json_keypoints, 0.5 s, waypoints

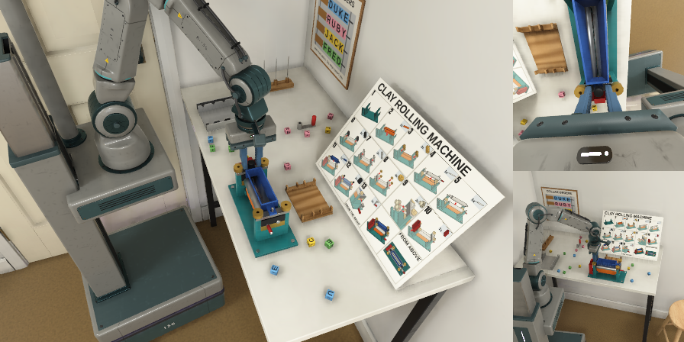R 327 -314 122, 0 0 -100, -99 15 0, 25. Camera 24 -932 796, 32 62 -72, 89 -46 0
{"arm": {"points": [326.6, -313.5, 241.7, 349.0, -317.1, 121.8, 304.5, -310.4, 121.7]}}

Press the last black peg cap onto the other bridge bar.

{"arm": {"points": [326.7, -313.4, 252.7, 347.1, -316.7, 132.7, 306.7, -310.5, 132.7]}}
